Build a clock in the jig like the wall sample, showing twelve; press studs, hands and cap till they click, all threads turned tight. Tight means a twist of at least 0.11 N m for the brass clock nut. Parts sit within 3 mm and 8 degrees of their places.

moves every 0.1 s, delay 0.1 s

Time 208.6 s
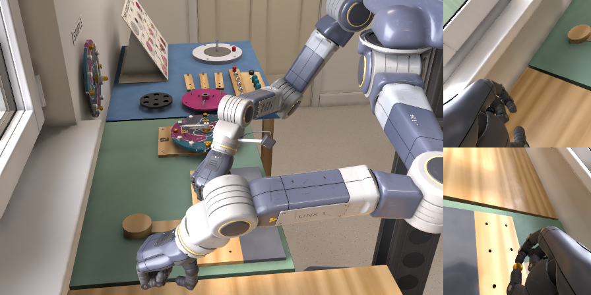C533 R497685476500600499447499415001t517535606i519558607m507545563r490543556l478542551e546660565 L481661388500600501595500468012t517472606i517434608m506457574r490460566l479461559e581611389

R497492554501513500500
R497493554501512500500
R496494555501512500500
R496494555501513500500
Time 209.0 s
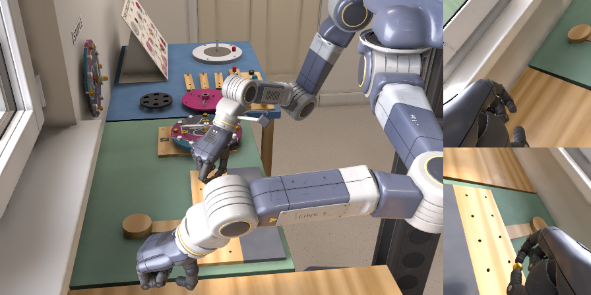C533 R494682499499600499432499427001t517535606i519558607m507545563r490543556l478542551e559666572 L481661388500600501595500468012t517472606i517434608m506457574r490460566l479461559e581611389

R497495555501513499500
R497495555500513499500
R496496554500512500500
R496496554501512500500
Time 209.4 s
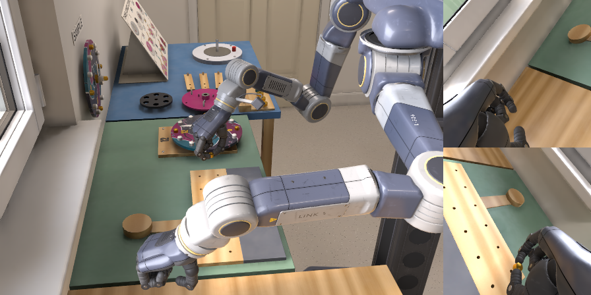C533 R491680522500600499419499442001t517535606i519558607m507545563r490543556l478542551e569669574 L481661388500600501595500468012t517472606i517434608m506457574r490460566l479461559e581612389

R496496555501513500500
R497497555501513500500
R497498554500512500500
R497498554500512500500
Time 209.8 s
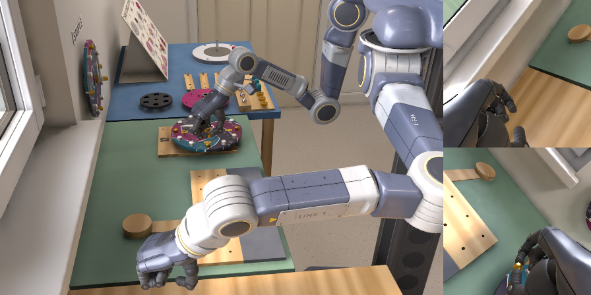C533 R489679546499600500409499458001t517535606i519558607m507545563r490543556l478542551e575670574 L481661388500600501595500468012t517472606i517434608m506457574r490460566l479461559e581612389

R497498553501513500500
R497500545501511500500
R498503535500508500500
R499506520
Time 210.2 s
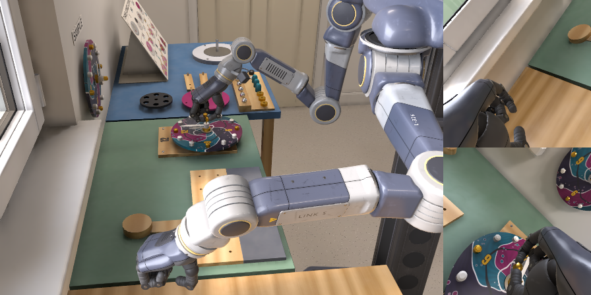C533 R486679566500600500403500474001t517535606i519558607m507545563r490543556l478542551e575670575 L481661388500600500595500468012t517472606i517434608m506457574r490460566l479461559e581612389

R500508507500502500500
R501506501
hold
hold
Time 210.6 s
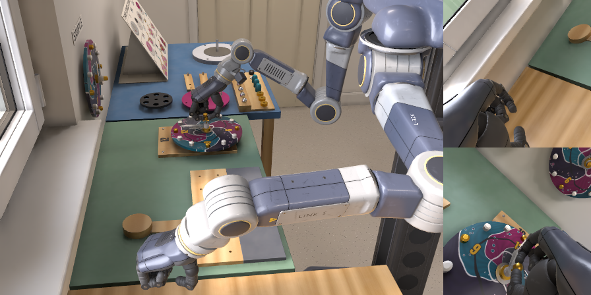C533 R486681570500600500403500477001t517535606i519558607m507545563r490543556l478542551e577670574 L481661388500600501595500468012t517472606i517434608m506457574r490460566l479461559e581612389

hold
R501501501501500503500t503515492i502486492
R501502502501500505500t503517490i503484490
R502502502t503518490i503483490
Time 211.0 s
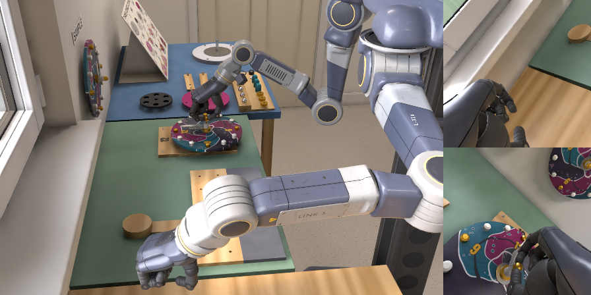C533 R486682570496600501403496477001t518535606i519558608m507545563r490543556l478542551e579670573 L481661388501600500595500468012t517472606i517434608m506457574r490460566l479461559e581612389

R501503501i503483489
R500503501t503518489
R501503501
R501502501
